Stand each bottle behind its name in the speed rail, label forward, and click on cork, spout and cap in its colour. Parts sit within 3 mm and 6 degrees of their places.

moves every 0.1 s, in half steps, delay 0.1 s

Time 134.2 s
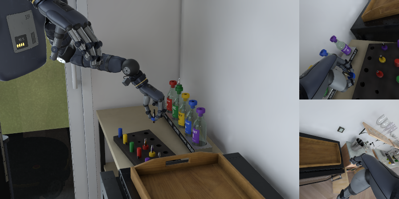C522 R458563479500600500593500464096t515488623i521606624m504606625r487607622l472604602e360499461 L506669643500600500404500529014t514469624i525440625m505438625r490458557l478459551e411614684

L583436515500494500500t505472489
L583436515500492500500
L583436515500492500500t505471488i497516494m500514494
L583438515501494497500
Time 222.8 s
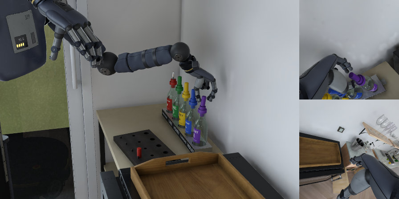C522 R457563479500600500593500464096t515488623i521606624m504606625r487607622l472604602e360499461 L554647632500600501406500467028t515475624i523431625m506432625r490460566l478461559e457617652

L507464496
L503470497498500501500
L501474497
L500478500
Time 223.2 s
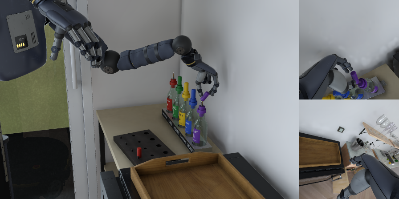C522 R457563479500600500593500464096t515488623i521606624m504606625r487607622l472604602e360499461 L555640631500600500406500467028t515475624i523431625m506432625r490460566l478461559e460616652

L501488502
L501496502
hold
hold
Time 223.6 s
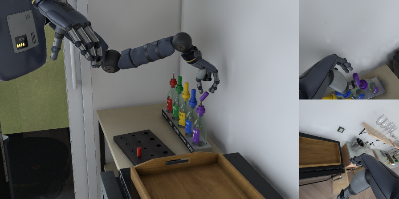C522 R458563479500600500593500464096t515488623i521606624m504606625r487607622l472604602e360499461 L555638631500600500406500467029t515475624i523431625m506432625r490460566l478461559e461615652

L503506501
L505512503
L503514501
L500510500501500497500
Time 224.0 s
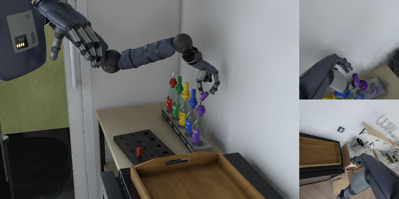C522 R457563479500600500593500464096t515488623i521606624m504606625r487607622l472604602e360499461 L556639631500600500406500467028t515475624i523431625m506432625r490460566l478461559e461615652

L500510500
L498514501500500500500
L496524501
L497534503501500502500
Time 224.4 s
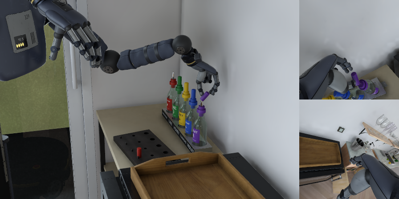C522 R457563479500600500593500464096t515488623i521606624m504606625r487607622l472604602e360498461 L555640631501600500406501467027t515474624i523431625m506432625r490460566l478461559e460615652

L495540504503500501500t500502501
L497534503
hold
L498502501
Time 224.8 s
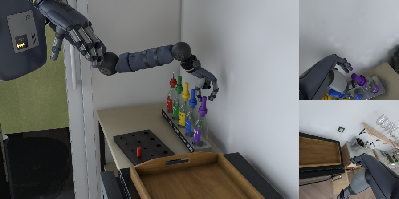C522 R458563479500600500593500464096t515488623i521606624m504606625r487607622l472604602e360499461 L555647632500600501406500467029t515475625i523431625m506432625r490460566l478461559e458617652

hold
hold
hold
hold
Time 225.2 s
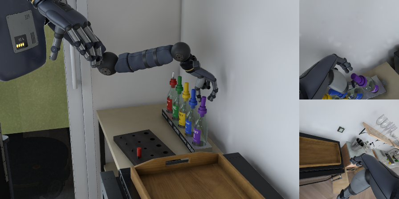C522 R457563479500600500593500464096t515488623i521606624m504606625r487607622l472604602e360499461 L554647632500600501406501467029t515475625i523431625m506432625r490460566l478461559e458617652

L497500503
L493498504
L491498505
L493500504498500501500
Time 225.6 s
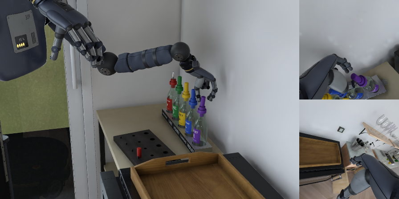C522 R458563479500600500593500464096t515488623i521606624m504606625r487607622l472604602e360499461 L554647633500600501406501467029t515475625i523431625m506432625r490460566l478461559e457617652

L494500506
L494500506
L490498508
L490494508
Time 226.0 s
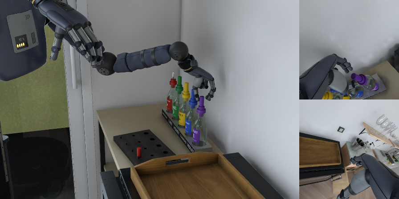C522 R458563479500600500593500464096t515488623i521606624m504606625r487607622l472604602e360499461 L552647634500600500406500467029t515475625i523431625m506432625r490460566l478461559e456618654

L492482507
L495468504
L498460501
L501462497
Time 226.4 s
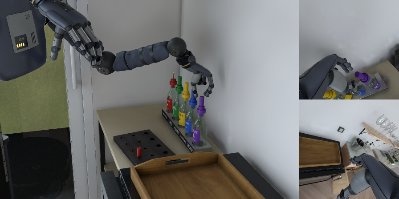C522 R457563479500600500593500464096t515488623i521606624m504606625r487607622l472604602e360499461 L551642635500600501406500467029t515475625i523431625m506432625r490460566l478461559e455617655

L501476497
hold
hold
hold
L511502494
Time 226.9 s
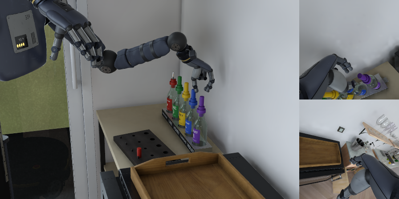C522 R458563479500600500593500464096t515488623i521606624m504606625r487607622l472604602e360499461 L551638635500600500406500467029t515475625i523431625m506432625r490460566l478461559e457616655

L523506486497500499500
L527508481
L524508482500500500500
L514506491
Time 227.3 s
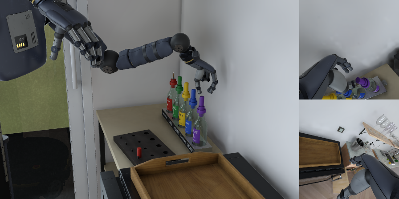C522 R457563479500600500593500464096t515488623i521606624m504606625r487607622l472604602e360499461 L555639632500600499406500467029t515475625i523431625m506432625r490460566l478461559e459616653

L504508499
L498508501
L498508501
L499516503
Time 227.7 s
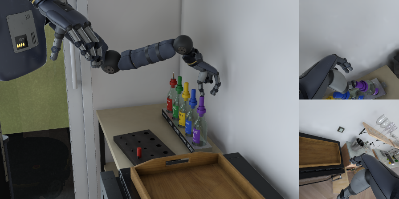C522 R457563479500600500593500464096t515488623i521606624m504606625r487607622l472604602e360499461 L556640631500600500406500467029t515475625i523431625m506432625r490460566l478461559e461615651

L497522503
Lt499500500
L499522503
hold
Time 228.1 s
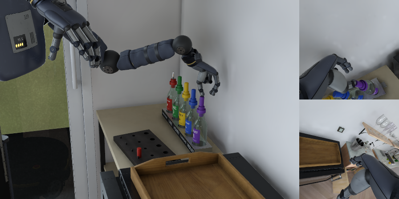C522 R457563479500600500593500464096t515488623i521606624m504606625r487607622l472604602e360498461 L556640631501600499406501467027t516473624i523431625m506432625r490460566l478461559e460615651

Lt498503500
hold
L497524503
L495528504t498503501
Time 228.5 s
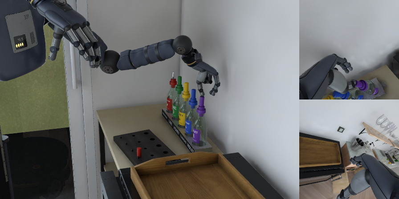C522 R457563479500600500593500464096t515488623i521606624m504606625r487607622l472604602e360499461 L556640631501600499406500467027t516473624i523431625m506432625r490460566l478461559e460615651

L495532504503500501500
L496538506t497504502
Lt497505502
Lt496507502
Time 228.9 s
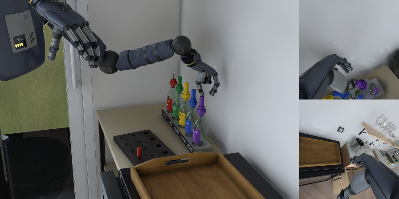C522 R456563479500600500593500464096t515488623i521606624m504606625r487607622l472604602e360498461 L555641631501600499406501467025t517471623i523431625m506432625r490460566l478461559e460616651

Lt496510502
Lt495511502
Lt495512503
L496538506t495512503
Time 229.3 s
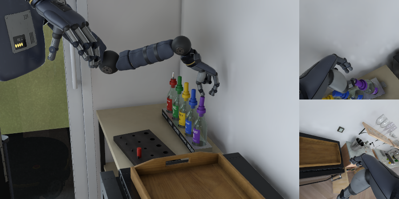C522 R456563479500600500593500464096t515488623i521606624m504606625r487607622l472604602e360499461 L555641631501600499406501467024t517470623i523431625m506432625r490460566l478461559e460616651

L492540507t494513503
L492546507t494513502
L492550507505502503500
L494552506t494514501
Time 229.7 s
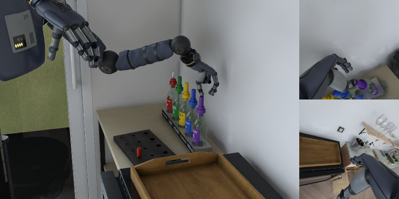C522 R456563479500600500593500464096t515488623i521606624m504606625r487607622l472604602e360498461 L555640631502600499406501467025t516472624i523431625m506432625r490460566l478461559e459616652

Lt493514501
Lt493515501
Lt493515502
Lt493515502
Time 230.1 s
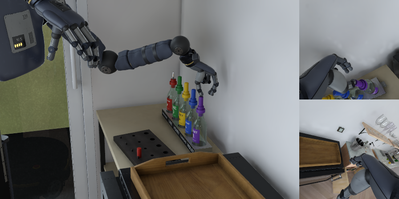C522 R456563478500600500593500464096t515488623i521606624m504606625r487607622l472604602e360498461 L555641631502600499406502467026t516473624i523431625m506432625r490460566l478461559e459616652

L496550506
L501538504503500503500
L506522500
L510512497503500501500
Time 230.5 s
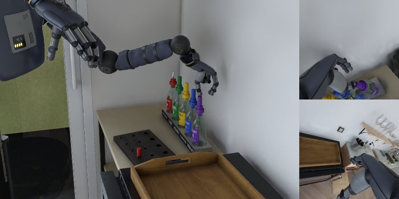C522 R456563479500600500593500464096t515488623i521606624m504606625r487607622l472604602e360499461 L555640631501600499406501467032t512478625i523431625m506432625r490460566l479461559e460616652

L508500498t500504500m500499500
L499488498t502498500
L491476497t504495500
L470478491499502498500t505490499
